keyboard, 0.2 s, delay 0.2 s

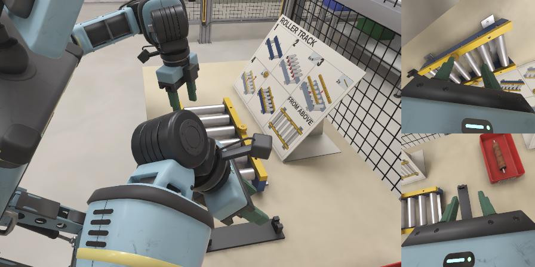R 103 389 280, 63 76 14, 21 0 -98, 46. L -26 420 613, 17 99 -1, 51 -7 86, 62. Base. Camera 564, 2 65 76, 100 -4 0

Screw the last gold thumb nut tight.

L> a3 r21 w23 k1 q4 l6 z14
